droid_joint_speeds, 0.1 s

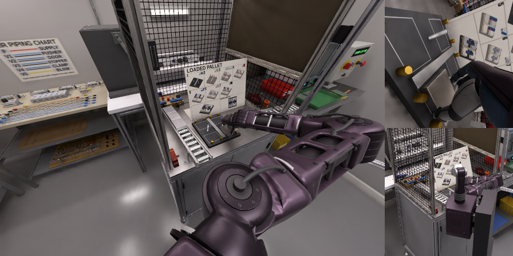R joints 86 131 -109 114 39 -40 29, 172 -612 39, -18 -40 -90, 90 -44 2, 37, tips 14 6 105, 12 73 105, 5 38 53, -8 35 47, -18 35 43. Torso joints 688. Base. Head -60 43. Camera 90 -76 515, 36 -63 -68, -87 -50 0

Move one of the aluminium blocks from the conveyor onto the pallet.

[0.01, 0.00, 0.00, 0.03, -0.02, -0.03, 0.02, 0.73, 0.000, 0.000, 0.000, 0.000, 0.000, 0.000, 0.000, 0.000, 0.000, 0.000, 0.000, 0.000, 0.000, 0.000, 0.000, 0.000, 0.000, 0.000, 0.00, 0.00, 0.00]
